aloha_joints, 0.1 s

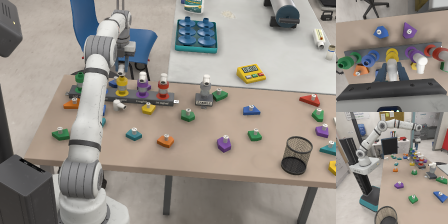R joints -27 45 59 0 76 -1, 665 309 152, 1 1 -100, 48 -88 0, 28. Torso joints 555. Base. Camera -646 -695 1109, 70 41 -58, 54 -84 5
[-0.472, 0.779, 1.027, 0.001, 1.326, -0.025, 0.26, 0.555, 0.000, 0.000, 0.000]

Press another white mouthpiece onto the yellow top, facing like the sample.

[-0.472, 0.777, 1.030, 0.001, 1.321, -0.025, 0.14, 0.555, 0.000, 0.000, 0.000]
